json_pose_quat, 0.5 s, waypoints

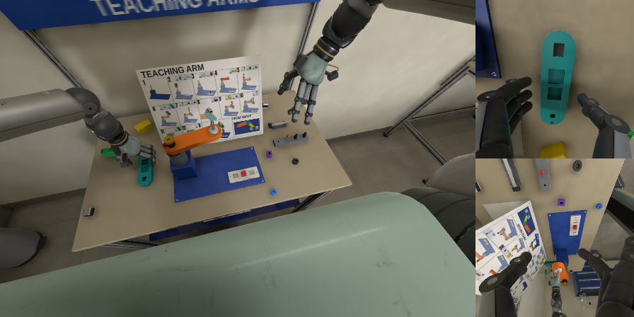R 514 -268 1114, 1 41 -91, -100 1 0, 75, tips 0 -47 145, 23 103 129, 0 46 147, -23 100 132. L 549 304 875, 1 0 -100, -1 100 0, 74, tips 0 47 145, 23 -45 147, 0 -45 147, -23 -45 147. Base. Camera 120 -15 1487, 49 -11 -86, -22 -98 0
{"right": {"position": [0.514, -0.268, 1.114], "rotation": [0.149, -0.690, 0.693, 0.145], "gripper": 0.075, "thumb": [0.000, -0.047, 0.145], "index": [0.023, 0.103, 0.129], "middle": [0.000, 0.046, 0.147], "ring": [-0.023, 0.100, 0.132]}, "left": {"position": [0.549, 0.304, 0.875], "rotation": [0.005, -0.005, 1.000, -0.001], "gripper": 0.074, "thumb": [0.000, 0.047, 0.145], "index": [0.023, -0.045, 0.147], "middle": [0.000, -0.045, 0.147], "ring": [-0.023, -0.045, 0.147]}, "base": [0.000, 0.000, 0.000]}

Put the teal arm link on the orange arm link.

{"right": {"gripper": 0.076, "thumb": [0.000, -0.048, 0.145], "index": [0.023, 0.103, 0.128], "middle": [0.000, 0.045, 0.147], "ring": [-0.023, 0.104, 0.128]}, "left": {"position": [0.592, 0.304, 0.884], "rotation": [0.002, -0.009, 1.000, 0.001], "middle": [0.000, -0.044, 0.147], "ring": [-0.023, -0.044, 0.147]}, "base": [0.000, 0.000, 0.001]}
